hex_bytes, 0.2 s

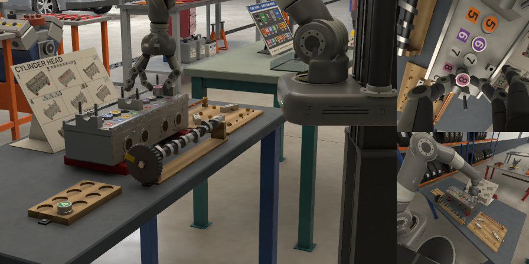R -138 437 2006, -5 100 0, -100 -5 6, 27, tips 0 -27 174, 30 95 176, 0 24 177, -30 95 176. Base. Camera 614, 0 29 96, 100 1 0

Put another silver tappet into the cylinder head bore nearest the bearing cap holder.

7FE7F28437E9821802EB1800800800800800800800800800800800800800800800
